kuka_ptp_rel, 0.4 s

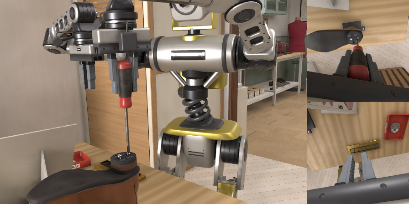R joints 115 64 -88 124 -67 103 -99, 330 -240 333, 0 0 -100, -32 -95 0, 16. L joints 119 -1 -109 50 -56 94 98, 519 -3 366, 0 0 -100, -77 64 0, 29. Torso joints 430. Base. Camera 1068 325 470, -88 -42 -21, -42 91 -4

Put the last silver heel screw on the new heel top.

R: PTP_REL {A1 -0.03, A2 -0.01, A3 -0.01, A4 -0.05, A5 -0.02, A6 0.00, A7 -0.04}
L: PTP_REL {A1 -0.60, A2 0.38, A3 0.31, A4 1.05, A5 -0.89, A6 -0.64, A7 0.90}
L: GRIP(0.2)
